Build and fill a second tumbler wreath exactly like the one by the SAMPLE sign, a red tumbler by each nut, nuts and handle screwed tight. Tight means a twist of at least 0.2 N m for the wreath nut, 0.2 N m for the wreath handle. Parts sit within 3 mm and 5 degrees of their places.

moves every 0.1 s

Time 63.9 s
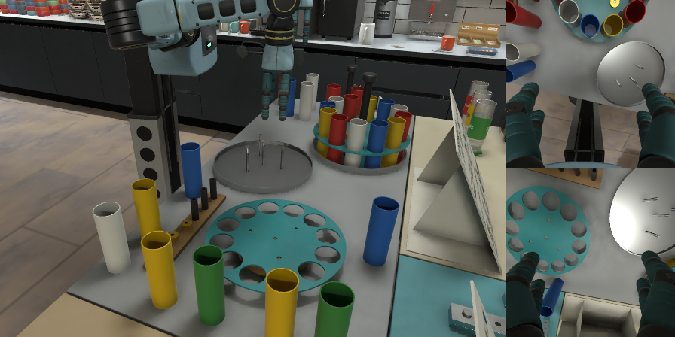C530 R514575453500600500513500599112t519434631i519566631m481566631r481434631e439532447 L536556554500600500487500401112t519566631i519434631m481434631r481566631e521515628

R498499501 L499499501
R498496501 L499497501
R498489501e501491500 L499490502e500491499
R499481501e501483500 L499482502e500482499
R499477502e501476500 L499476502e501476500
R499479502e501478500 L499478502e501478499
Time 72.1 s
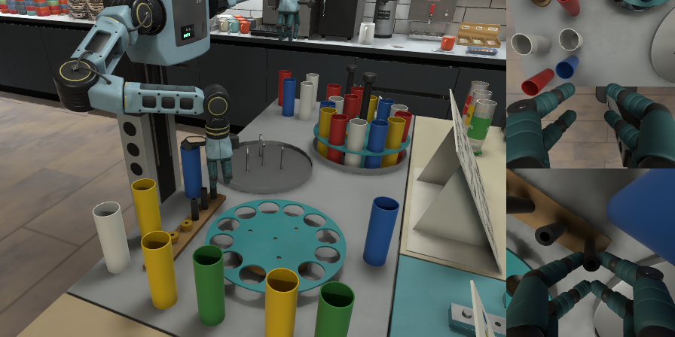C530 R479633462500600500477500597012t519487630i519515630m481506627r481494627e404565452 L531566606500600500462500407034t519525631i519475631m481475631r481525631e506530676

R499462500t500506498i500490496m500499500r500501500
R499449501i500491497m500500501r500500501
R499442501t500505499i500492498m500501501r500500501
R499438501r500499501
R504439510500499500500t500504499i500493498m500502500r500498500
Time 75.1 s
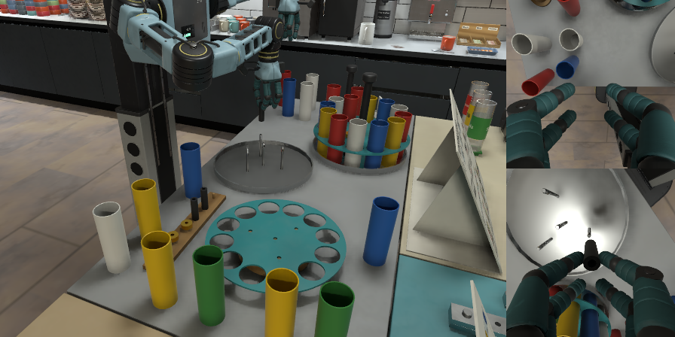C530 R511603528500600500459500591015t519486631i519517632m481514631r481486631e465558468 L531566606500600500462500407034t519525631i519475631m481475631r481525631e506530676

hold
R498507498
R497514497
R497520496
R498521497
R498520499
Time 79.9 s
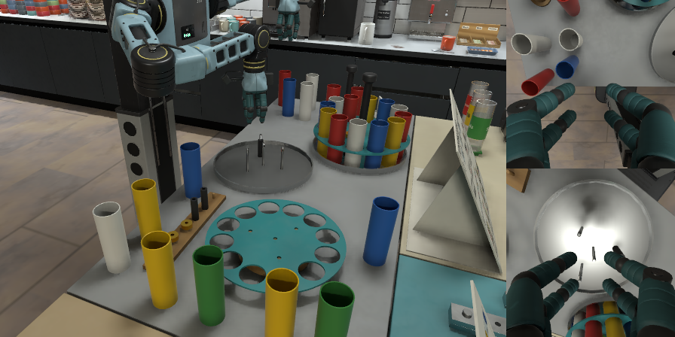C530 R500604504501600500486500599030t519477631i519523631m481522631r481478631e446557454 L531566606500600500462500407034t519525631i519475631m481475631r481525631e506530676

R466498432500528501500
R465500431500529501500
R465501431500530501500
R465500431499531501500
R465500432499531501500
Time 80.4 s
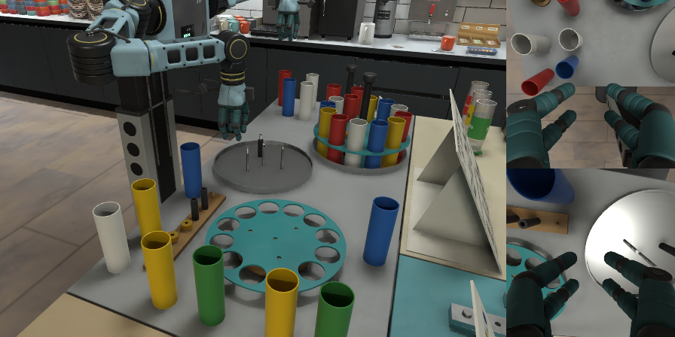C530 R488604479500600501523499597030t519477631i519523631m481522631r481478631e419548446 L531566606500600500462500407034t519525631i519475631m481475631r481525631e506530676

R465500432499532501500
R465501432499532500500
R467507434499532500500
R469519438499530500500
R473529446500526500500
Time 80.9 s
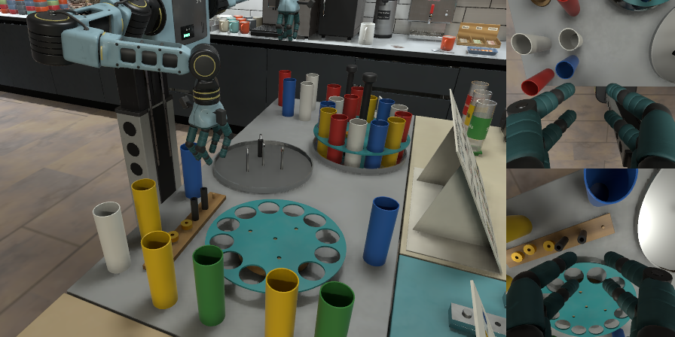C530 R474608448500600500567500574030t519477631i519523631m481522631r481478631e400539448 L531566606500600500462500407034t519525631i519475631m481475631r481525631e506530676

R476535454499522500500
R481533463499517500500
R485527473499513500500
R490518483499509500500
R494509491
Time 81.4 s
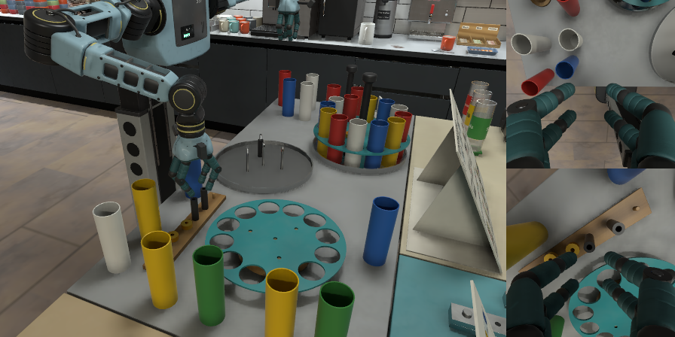C530 R468619435500600500582500558030t519477631i519523631m481522631r481477631e397539449 L531566606500600500462500407034t519525631i519475631m481475631r481525631e506530676

R498503497
hold
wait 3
R500499502
R500499503
hold
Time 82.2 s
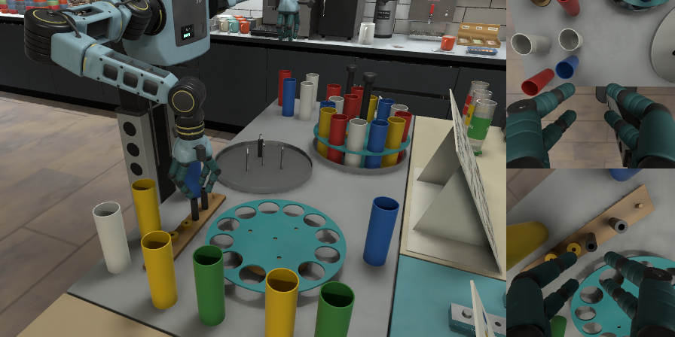C530 R468620434500600500582500557030t519477631i519523631m481522631r481477631e397539449 L531566606500600500462500407034t519525631i519475631m481475631r481525631e506530676

hold
hold
R500508501
R500516501
R500521501
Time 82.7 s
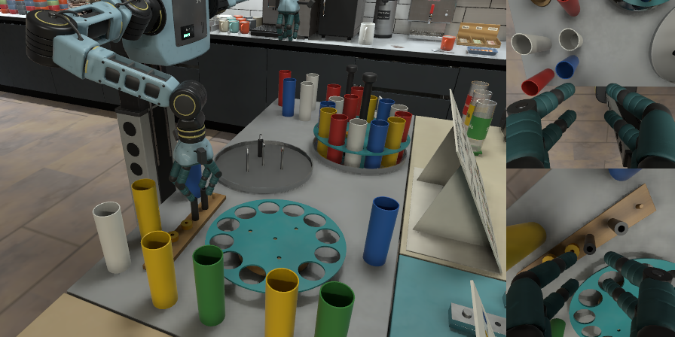C530 R468623435500600500582500557030t519477631i519523631m481522631r481477631e398540448 L531566606500600500462500407034t519525631i519475631m481475631r481525631e506530676

R499520500
R499518501500500500500
R499517501
R499516501
R499514501
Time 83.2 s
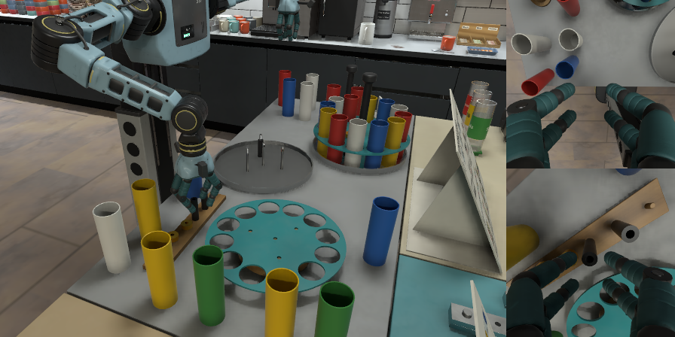C530 R468631435500600500582500557030t519477631i519523631m481522631r481477631e400542448 L531566606500600500462500407034t519525631i519475631m481475631r481525631e506530676

R499509500
hold
hold
hold
Rt500505500i500496500m500496500r500504500
hold
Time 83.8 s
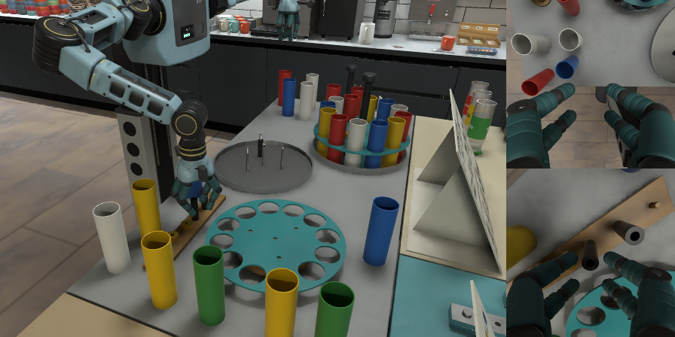C530 R468632434500600500582500557026t519480631i519521631m481521631r481479631e401543448 L531566606500600500462500407034t519525631i519475631m481475631r481525631e506530676

Rt500505500i500496500m500496500r500504500
Rt500505500i500496500m500496500r500504500
Ri500496500m500496500r500504500
Ri500496500m500496500r500504500
Rt500504499i500495499m500495499r500505499
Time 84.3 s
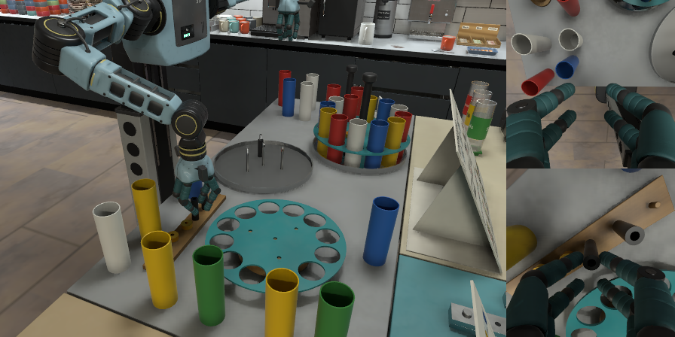C530 R468632434500600500582500557015t519485631i519516631m481515631r481485631e401543448 L531566606500600500462500407034t519525631i519475631m481475631r481525631e506530676

Rt500510496i500486495m500487495r500513495
R500497501t500514494i500481491m500482492r500518492
R500482501t500510496i500484493m500489495r500511495
R501464502500499500500t500508497i500487495m500496498r500504498
R507444509500496500500t500507498i500489497m500499500r500502500
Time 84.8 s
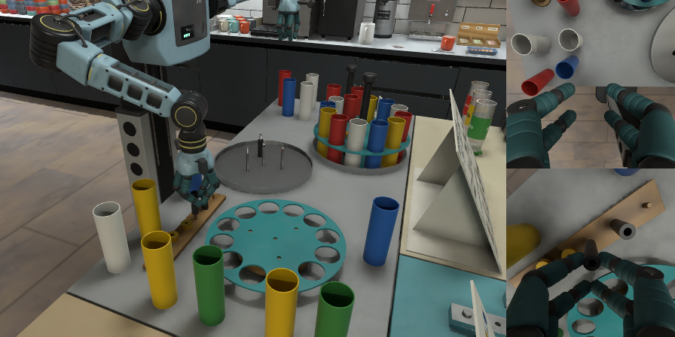C530 R468626435500600500582500558012t519487630i519515630m481506627r481494627e399542448 L531566606500600500462500407034t519525631i519475631m481475631r481525631e506530676

R514433518500491500500t500506498i500491497m500500501r500500501
R522427526500487500500t500505499i500492498m500501501r500499501
R527429532500484500500t500503499i500494498m500502501r500498501
R534442539501481500500i500495498m500503501r500496501
R541459547501477501500t500502499i500496498m500504501r500496501e539514490
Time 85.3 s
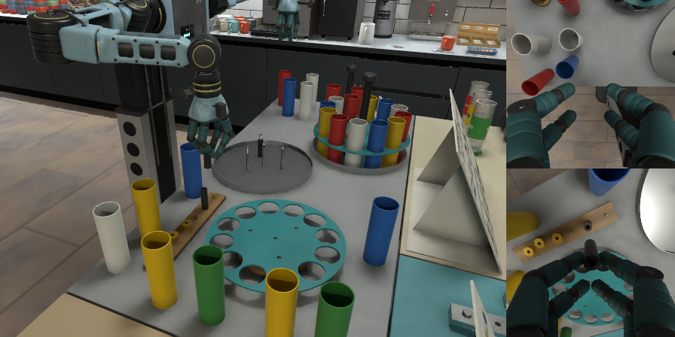C530 R478599446501600500569500573013t519487631i519516631m481509629r481491629e400539448 L531566606500600500462500407034t519525631i519475631m481475631r481525631e506530676

R548477554501474501500t500502500i500497499m500504501r500496501
R553489559500472501500t500501500i500498499m500504501r500497501
R556496562500472500500t500502500i500496499m500502501
R556499564500473500500i500497499
R556499564500474499500
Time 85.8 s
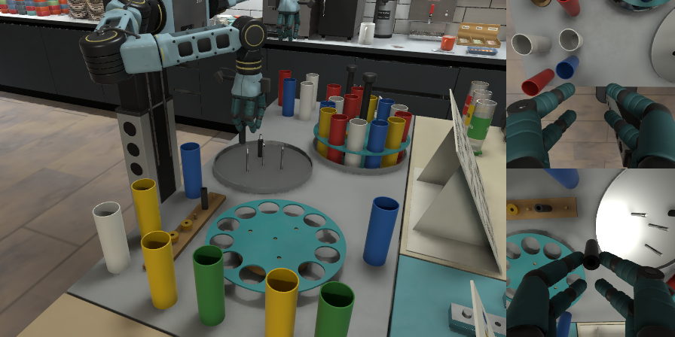C530 R500595471499600500536501593014t519486631i519516631m481513630r481487630e425548446 L531566606500600500462500407034t519525631i519475631m481475631r481525631e506530676

R555500564500474499500e574513519
R555501563500475499500i500498499m500501500r500499500e571510525
R554505561500477499500t500501499e568507531
R548512555500481499500r500498500e558508533
R541518547501485499500i500498500e547507532
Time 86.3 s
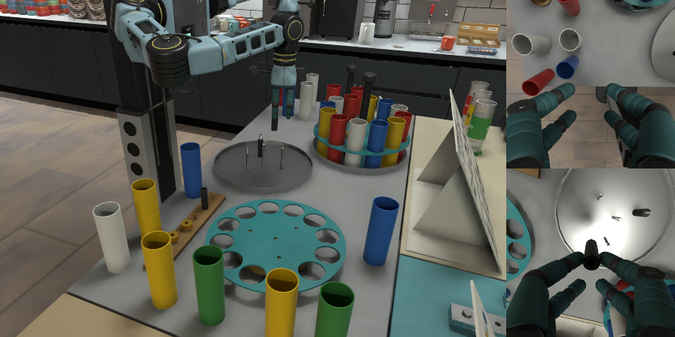C530 R522597496499600499504501600014t519486631i519516631m481514630r481486630e455553458 L531566606500600500462500407034t519525631i519475631m481475631r481525631e506530676

R531519536501489499500t500503499i500495499m500498499r500502499
R522516526501492498500t500506498i500491497m500494498r500507498
R512510514500495498500t500507498i500490497m500493498r500508498
R505505506t500506498
Rt500504499i500493498m500499500r500501500
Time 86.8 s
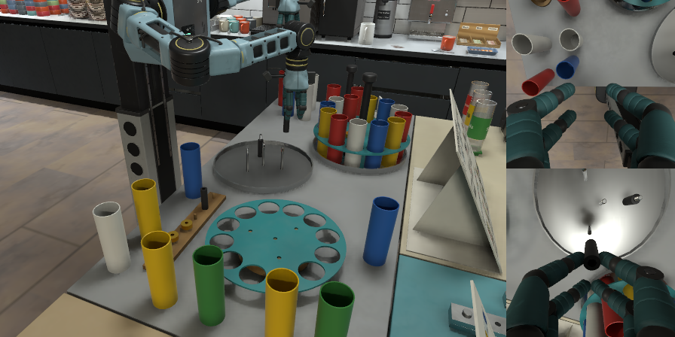C530 R530602505500600500494500600012t519487631i519516631m481508629r481492628e464554466 L531566606500600500462500407034t519525631i519475631m481475631r481525631e506530676

Rt500503499i500494498m500502501r500497501
Rt500502499i500496498m500504501r500496501
Ri500497499m500504501r500496501
Rt500502499m500504501r500496501
Rt500501500i500498499
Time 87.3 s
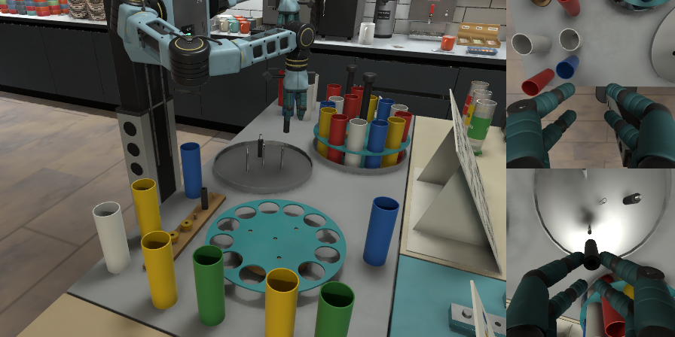C530 R530602505500600500494500600014t519486631i519516631m481512630r481488630e464555466 L531566606500600500462500407034t519525631i519475631m481475631r481525631e506530676

R498500498t500502499i500495498m500501500r500499500
Rt500504499i500494498m500498499r500502499
R498500498i500493498m500497499r500503499
Rt500505499i500492498m500495499r500505499
Rt500505498
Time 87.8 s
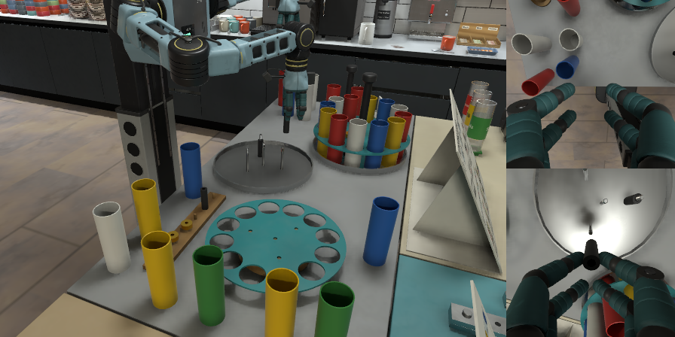C530 R530603505500600500494500600013t519487631i519516631m481510629r481490629e464555466 L531566606500600500462500407034t519525631i519475631m481475631r481525631e506530676

Ri500493498m500499500r500501500
Rt500503499i500495499m500502501r500498501
R496503499t500501500i500497499m500504501r500496501
R493510498m500504501r500496501
R491516498i500497499m500504501r500496501
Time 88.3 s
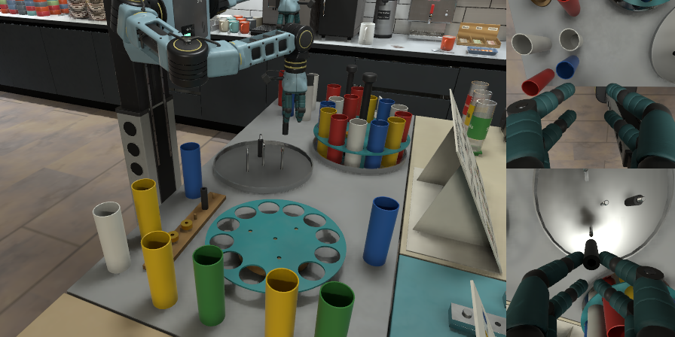C530 R529604504500600500494500600014t519486631i519516631m481512630r481488630e463555465 L531566606500600500462500407034t519525631i519475631m481475631r481525631e506530676

R493520498i500498499
R496520499r500498501
R498520500t500501500
R499516500m500501500
hold
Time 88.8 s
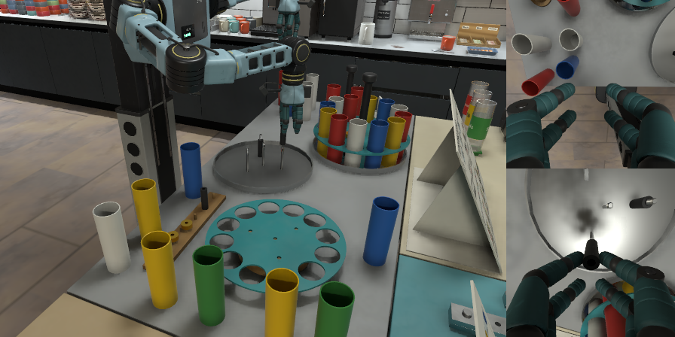C530 R528612504500600500494500600014t519486632i519516631m481514630r481486631e462558465 L531566606500600500462500407034t519525631i519475631m481475631r481525631e506530676

Rr500499500
Ri500499500
hold
hold
R499500500
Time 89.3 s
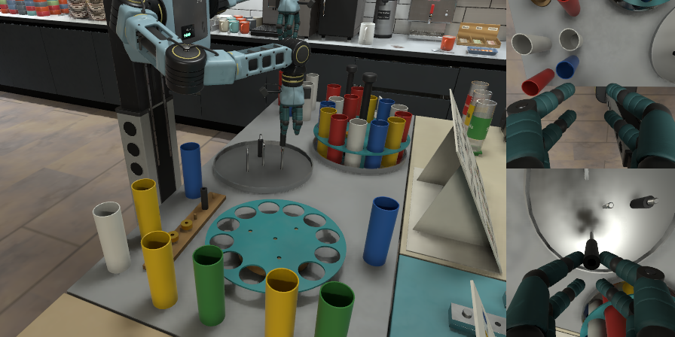C530 R528613504500600500494500600015t519486632i519517631m481514630r481485631e462559465 L531566606500600500462500407034t519525631i519475631m481475631r481525631e506530676

R499502499
R499505499m500501500
R499509499
R499516500
R499524500
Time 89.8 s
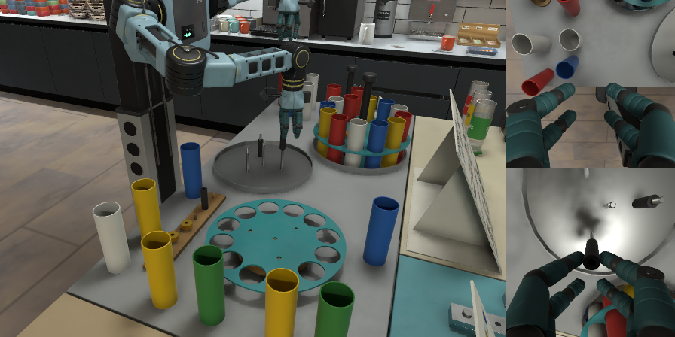C530 R528617504500600500494500600015t519486632i519517631m481515630r481485631e461560465 L531566606500600500462500407034t519525631i519475631m481475631r481525631e506530676

R499530500t500501499
R498532500
R498532500i500497499m500499500
R498531499t500503499i500494498m500496499r500503499
R498527499t500505498i500492497m500494498r500506498
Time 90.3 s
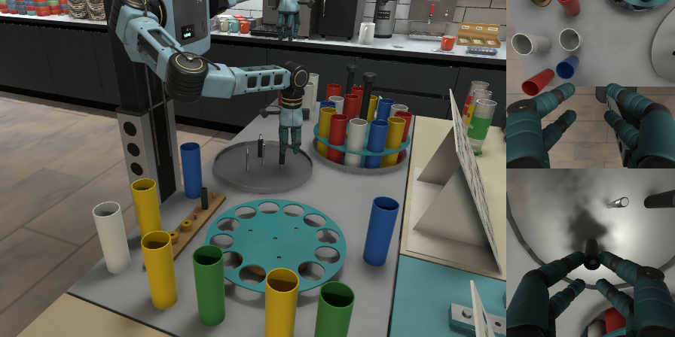C530 R528629504500600500494500600014t519486631i519517631m481514630r481486630e461565467 L531566606500600500462500407034t519525631i519475631m481475631r481525631e506530676

R499520499i500491497m500494498r500506498
R499512499i500492498
Rt500503500i500493498m500499500r500501500
Rt500502500m500501501
R499500500500500500500t500501500i500494498m500502501r500498501
Ri500496499m500503501r500497501
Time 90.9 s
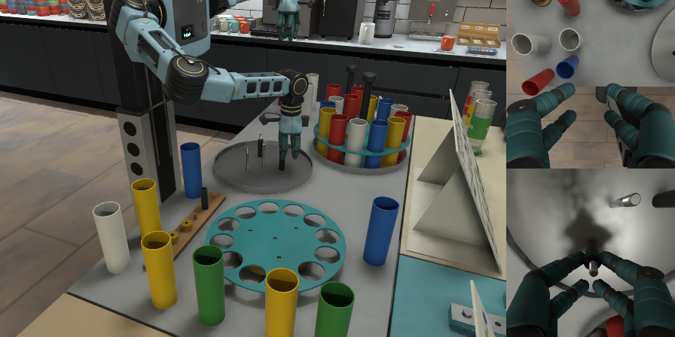C530 R528634504500600500494500600013t519487631i519516631m481510629r481490629e461567468 L531566606500600500462500407034t519525631i519475631m481475631r481525631e506530676

Rm500503501r500497501
Rt500501499i500498499m500501500r500499500
Rt500501500i500501500m500498500r500502500
Rt500498500i500502500m500500499r500500499
Rt500496500i500504500m500503500r500497500
Rt500490500i500509500m500509501r500491501
Ri500506500m500510501r500490501
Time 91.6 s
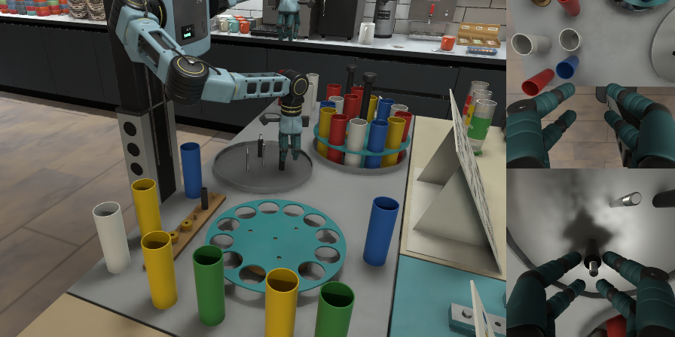C530 R528634504500600500494500600027t519480631i519523631m481516630r481484630e461567469 L531566606500600500462500407034t519525631i519475631m481475631r481525631e506530676

Ri500502500m500508501r500492501
Rm500505501r500495501
R498493499
R498481499
R499467499m500501500r500499500
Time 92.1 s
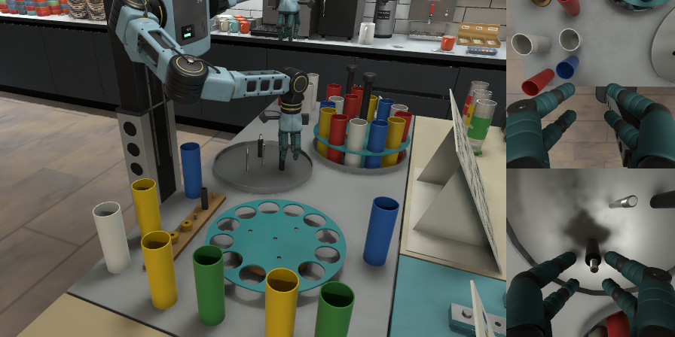C530 R528631504500600500494500600031t519477631i519523631m481522631r481478631e461566468 L531566606500600500462500407034t519525631i519475631m481475631r481525631e506530676

R499455500m500501500r500499500
R492449494500499500500
R480446481500497500500
R467448469500495501500
R458453460500493501500
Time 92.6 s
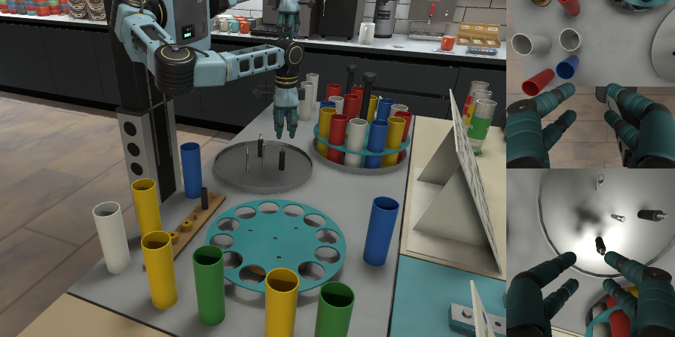C530 R521610498501600500491500600031t519477631i519523631m481523631r481477631e456559461 L531566606500600500462500407034t519525631i519475631m481475631r481525631e506530676

R452464455500493501500
R447478450500494501500
R444489448500495501500
R442496446500496501500
R442498446
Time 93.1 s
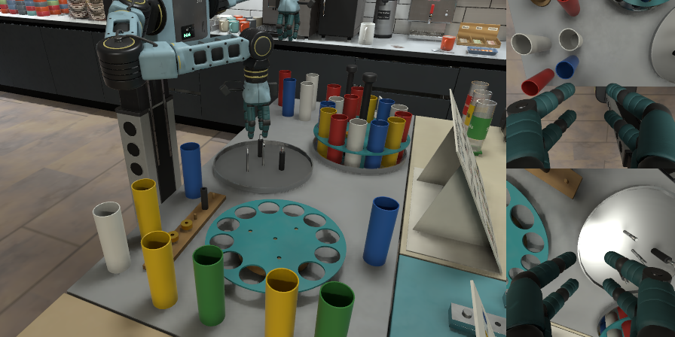C530 R501603477501600500483500599031t519477631i519523631m481523631r481477631e432551448 L531566606500600500462500407034t519525631i519475631m481475631r481525631e506530676

R442499445
R443506447
R446519450
R452530456500501501500
R461536464
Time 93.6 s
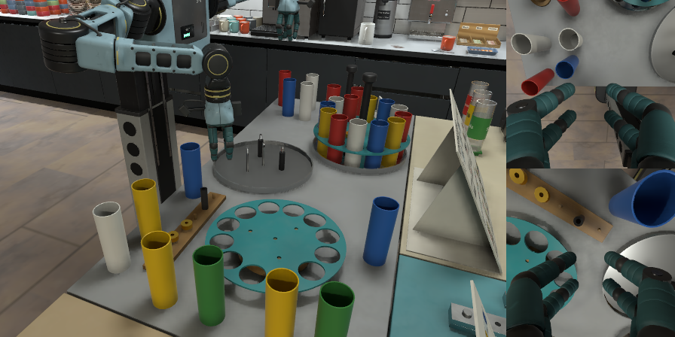C530 R481608457501600500482500598031t519477631i519523631m481523631r481477631e405543447 L530566606500600500462500407034t519525631i519475631m481475631r481525631e506530676

R473536475
R485532486499501501500
R493524495
R498514500
hold
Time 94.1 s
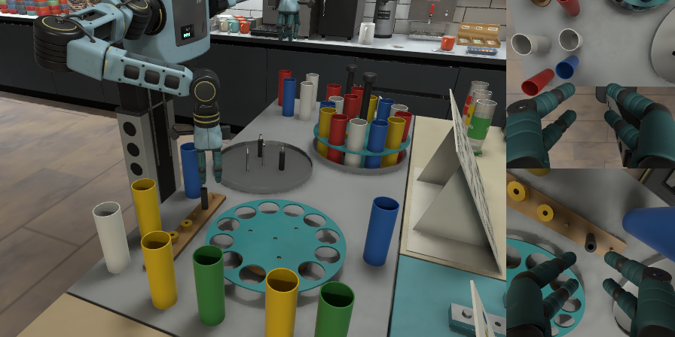C530 R474620450500600500484500599031t519477631i519523631m481523631r481477631e401542447 L531566606500600500462500407034t519525631i519475631m481475631r481525631e506530676

hold
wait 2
R499499500
R499504500
R499512500
R499518501
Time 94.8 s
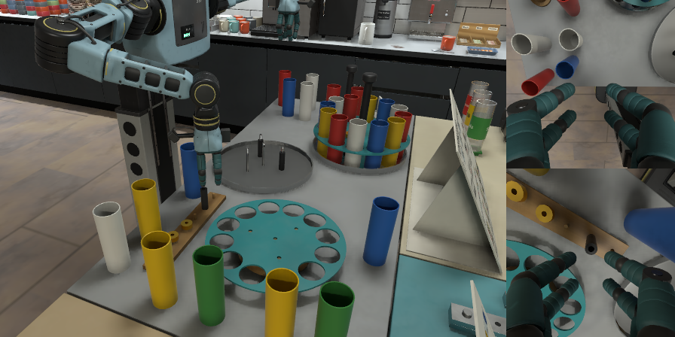C530 R474622450500600500484500599031t519477631i519523631m481523631r481477631e402542447 L531566606500600500462500407034t519525631i519475631m481475631r481525631e506530676

R499520501
R499519501
R499517501
R499516501
R499515501
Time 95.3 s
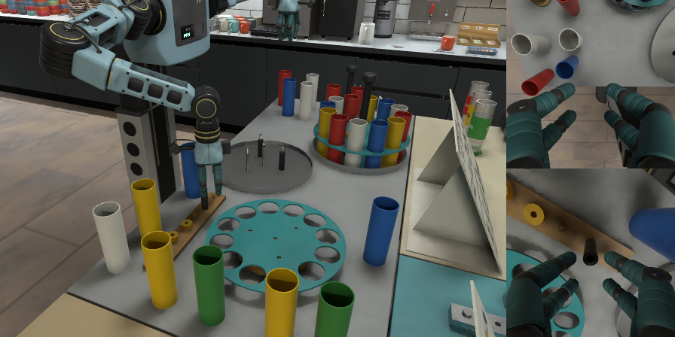C530 R474630450499600500484500599031t519477631i519523631m481523631r481477631e404545447 L531566606500600500462500407034t519525631i519475631m481475631r481525631e506530676

R499511501500500499500
R499506501
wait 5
R500500501
hold
hold
R499499501
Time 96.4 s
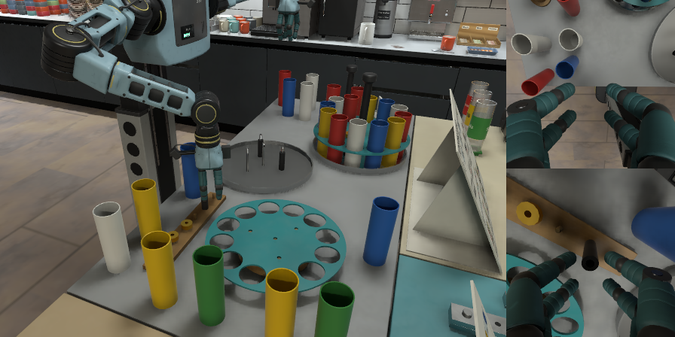C530 R474633451500600500484500599031t519477631i519523631m481523631r481477631e405546447 L531566606500600500462500407034t519525631i519475631m481475631r481525631e506530676

hold
R499499501
hold
Rt500505500i500495500m500495500r500505500
hold
Rt500505500i500495500m500495500r500505500
Rt500505500i500495500m500495500r500505500
Rt500503499i500495499m500495499r500505499
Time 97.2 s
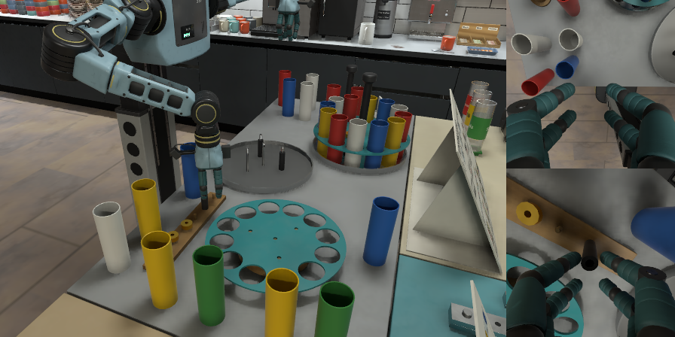C530 R474633451500600500484500599019t519483631i519518631m481517631r481483631e404546447 L531566606500600500462500407034t519525631i519475631m481475631r481525631e506530676

Rt500511496i500483494m500483494r500517494
Rt500503499i500496499m500496499r500504499
Rt500506498i500491496m500493497r500507497
R499497501t500511496i500484493m500491496r500509496
R499485501t500510497i500485494m500491496r500509496
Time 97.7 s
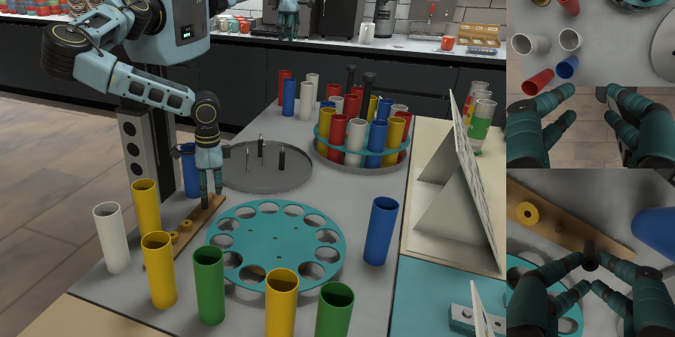C530 R474633451500600500484500599012t519486630i519514630m481507628r481493628e404546447 L531566606500600500462500407034t519525631i519475631m481475631r481525631e506530676

R500470501m500494498r500506498
R500453500t500508497i500488495m500496498r500504498
R501443503t500506498i500489496m500498499r500503499
R507438515500497501500t500505498i500491497m500499500r500501500
R516437531500495501500t500504499i500493498m500501501r500499501
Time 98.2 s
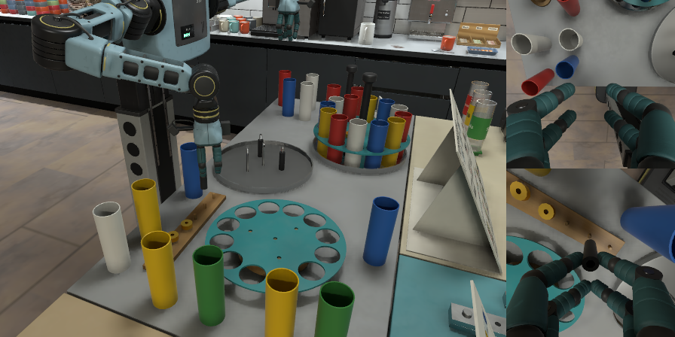C530 R475617451501600500484500599012t519486630i519514630m481507628r481494628e401541448 L531566606500600500462500407034t519525631i519475631m481475631r481525631e506530676

R524439544500492501500i500494498
R529445552501491500500t500503499i500494498m500502500r500498500e536508493
R533462560501490500500i500495498m500502500r500498500e548512493
R537480567501490500500t500502499i500497499m500503501r500497501
R539497572500490500500i500496499
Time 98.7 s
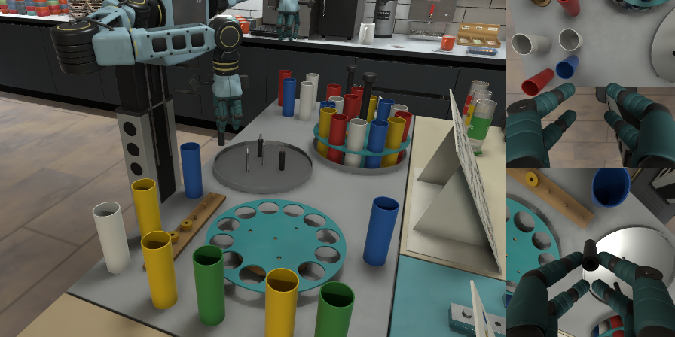C530 R485596470500600500473500596013t519485631i519515631m481509629r481491629e415544446 L531566606500600500462500407034t519525631i519475631m481475631r481525631e506530676

R539506572500490500500t500504499i500494498m500499500r500501500
R534513565500491500500t500505499i500492498m500497499r500503499
R529517556501493500500i500492497
R522517543501495499500
R516515532501496499500t500504499i500494498m500501500r500499500
